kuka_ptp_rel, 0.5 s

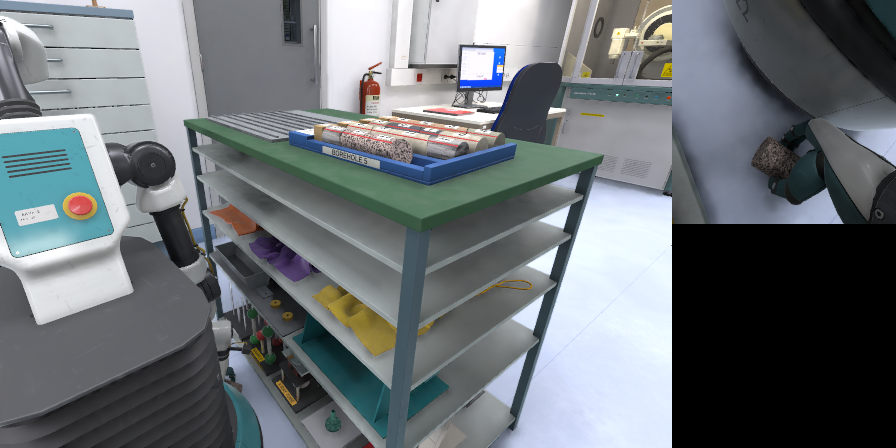R joints 19 8 45 31 -46 -140, 207 -306 33, 17 -34 -93, -42 82 -38, 42, tips 15 18 124, 24 75 125, 6 75 125, -10 40 58, -21 40 53. Torso joints 16. Base. Camera -706 19 1060, 68 -61 -41, -67 -75 1

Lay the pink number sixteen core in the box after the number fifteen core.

PTP_REL {A1 -10.18, A2 1.34, A3 21.31, A4 -2.82, A5 -9.58, A6 7.69}
GRIP(27.0)
SET_ring({ring_x -0.4, ring_y 1.3, ring_z -2.1})
SET_little({little_x -0.7, little_y 1.8, little_z -1.7})
